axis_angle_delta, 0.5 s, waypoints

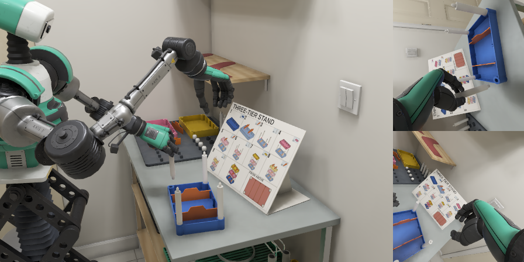R 553 -176 398, 12 10 -99, 75 64 16, 29, tips 15 25 124, 21 69 125, 4 69 125, -12 70 122, -28 72 109. L 440 65 169, 46 55 -70, -74 67 4, 11, tips 15 -31 125, 23 -56 125, 6 -58 126, -10 -42 58, -22 -41 53. Base. Camera 380 -1168 694, 12 93 -34, 99 -14 -4

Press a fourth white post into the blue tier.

right position: 0.0 0.0 0.0; gripper: 3.0; thumb: 0.0 0.0 0.0; index: 0.0 0.0 0.0; middle: 0.0 0.0 0.0; ring: 0.0 0.0 0.0; little: 0.0 0.0 0.0
left position: -0.8 -1.7 -0.5; rotation: -0.54 0.34 -0.77 0.9; gripper: 0.0; thumb: -0.2 -0.9 -0.3; index: 0.0 0.1 -0.1; middle: 0.0 0.7 -0.3; ring: 0.0 0.0 0.0; little: 0.0 0.0 0.0
base: 0.0 0.0 0.0
